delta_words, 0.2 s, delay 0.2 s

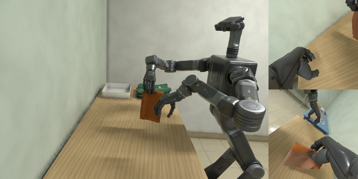R 129 391 1249, -1 100 -7, -12 -7 -99, 5, tips 18 42 123, 24 62 126, 4 61 126, -13 54 122, -27 55 109. L 175 426 979, -14 99 1, 99 14 -4, 40, tips 14 -19 124, 21 -74 125, 4 -75 125, -13 -75 122, -28 -77 110. Base. Camera 678, 1 29 96, 100 -5 0

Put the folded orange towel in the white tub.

R left 3 up 45 away 12 tipnear 1 close 5t502532483i495477490m500488495r500500499l500500500 L right 0 open 1t500499500i500500500m500500500r500500500l500500500 B500500500
